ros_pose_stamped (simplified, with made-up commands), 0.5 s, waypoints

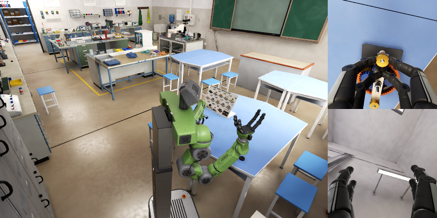R 325 -238 693, -9 -8 99, -99 -8 -9, 126, tips 18 -74 147, 18 74 147, -18 74 147, -18 -74 147. L 399 528 84, 0 0 -100, -81 -59 0, 21, tips 19 18 145, 18 -19 145, -18 -5 145, -18 5 145. Base. Camera -294 -953 1233, 17 84 -51, 98 -20 0
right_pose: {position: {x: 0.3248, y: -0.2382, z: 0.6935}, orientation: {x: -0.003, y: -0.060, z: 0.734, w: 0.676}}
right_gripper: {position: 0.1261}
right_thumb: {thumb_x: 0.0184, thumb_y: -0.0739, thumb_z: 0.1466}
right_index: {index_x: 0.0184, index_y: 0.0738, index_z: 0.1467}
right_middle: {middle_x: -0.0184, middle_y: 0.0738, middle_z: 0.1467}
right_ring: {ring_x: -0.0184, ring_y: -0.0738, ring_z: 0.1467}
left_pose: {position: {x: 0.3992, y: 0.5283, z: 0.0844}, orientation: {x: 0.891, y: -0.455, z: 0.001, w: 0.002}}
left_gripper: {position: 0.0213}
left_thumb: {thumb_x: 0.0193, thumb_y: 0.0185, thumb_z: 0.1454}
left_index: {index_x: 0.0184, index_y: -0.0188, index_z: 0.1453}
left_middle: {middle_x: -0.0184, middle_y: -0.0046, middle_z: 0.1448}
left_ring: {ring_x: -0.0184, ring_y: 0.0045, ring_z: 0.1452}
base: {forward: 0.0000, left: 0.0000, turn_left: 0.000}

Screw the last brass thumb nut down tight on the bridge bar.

right_pose: {position: {x: 0.3252, y: -0.2381, z: 0.6934}, orientation: {x: -0.003, y: -0.060, z: 0.734, w: 0.676}}
right_thumb: {thumb_x: 0.0184, thumb_y: -0.0738, thumb_z: 0.1467}
right_index: {index_x: 0.0184, index_y: 0.0736, index_z: 0.1467}
right_middle: {middle_x: -0.0184, middle_y: 0.0736, middle_z: 0.1467}
right_ring: {ring_x: -0.0184, ring_y: -0.0736, ring_z: 0.1467}
left_pose: {position: {x: 0.4198, y: 0.5291, z: 0.0851}, orientation: {x: 0.484, y: -0.875, z: 0.004, w: 0.002}}
left_gripper: {position: 0.0064}
left_thumb: {thumb_x: 0.0181, thumb_y: -0.0102, thumb_z: 0.1301}
left_index: {index_x: 0.0194, index_y: 0.0212, index_z: 0.1223}
left_middle: {middle_x: -0.0184, middle_y: 0.0327, middle_z: 0.1160}
left_ring: {ring_x: -0.0184, ring_y: -0.0333, ring_z: 0.1157}
base: {forward: -0.0001, left: -0.0001, turn_left: 0.000}
